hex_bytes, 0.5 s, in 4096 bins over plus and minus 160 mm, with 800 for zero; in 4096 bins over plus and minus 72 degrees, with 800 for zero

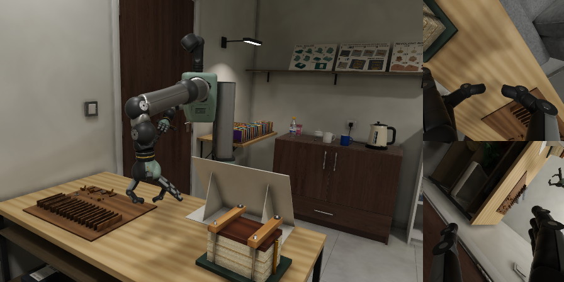R -340 391 1947, -22 56 -80, 41 -69 -60, 126, tips 0 -76 145, 23 74 147, 0 74 147, -23 74 147. L -193 408 920, 5 100 0, -97 5 -25, 24, tips 0 22 129, 23 -103 129, 0 -20 131, -23 -102 129. Base. Camera 592, 1 21 98, 100 -4 0

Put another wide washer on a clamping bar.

8058017FC80080080000080080080080080080080080080080080080031AAEF88E7D67F88ACCDE800800800800800800800800800800800800800800800
